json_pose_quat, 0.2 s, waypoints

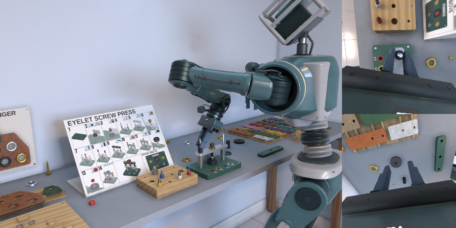R 351 -339 194, -1 -1 -100, -96 26 1, 40. L 367 172 124, 24 42 -87, 86 -50 0, 19. Base. Camera -272 1241 540, 58 -78 -22, -81 -59 -3
{"right": {"position": [0.351, -0.339, 0.194], "rotation": [0.006, 0.607, -0.795, -0.001], "gripper": 0.040}, "left": {"position": [0.367, 0.172, 0.124], "rotation": [0.126, -0.839, -0.482, -0.217], "gripper": 0.019}, "base": [0.000, 0.000, 0.000]}

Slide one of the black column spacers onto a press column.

{"right": {"rotation": [0.005, 0.606, -0.795, -0.002], "gripper": 0.031}, "left": {"position": [0.367, 0.172, 0.123], "gripper": 0.034}}
